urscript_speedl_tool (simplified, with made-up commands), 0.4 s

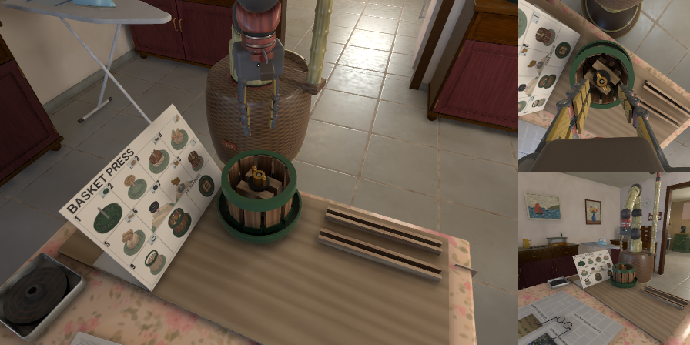R 0 425 580, 0 100 1, 98 -1 22, 48. Base. Camera 1519, 0 71 70, 100 0 0

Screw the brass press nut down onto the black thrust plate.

speedl(in_tool([0.000, -0.001, -0.007, 0.00, 0.00, 0.00]), a=5)
rq_move(162)
set_base([0.000, 0.000, 0.000])
